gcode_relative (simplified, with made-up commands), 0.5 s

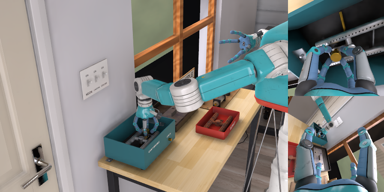R 341 -11 349, 34 94 -7, 94 -33 9, 126, tips 0 -73 123, 72 0 123, 0 72 123, -72 0 123. L 466 452 71, 0 0 -100, -60 80 0, 34, tips 0 24 123, 24 0 123, 0 -24 123, -24 0 123. Base. Camera -396 1367 824, 62 -66 -42, -74 -67 -4

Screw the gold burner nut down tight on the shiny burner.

T2 G91 G1 X0.0 Y-0.1 Z-0.7 A0.0 B0.0 C13.1 S25.0
T2 M100 (thumb) 0.0 -3.1 0.1
T2 M100 (index) -4.9 0.0 0.1
T2 M100 (middle) 0.0 0.9 0.2
T2 M100 (ring) 0.8 0.0 0.3
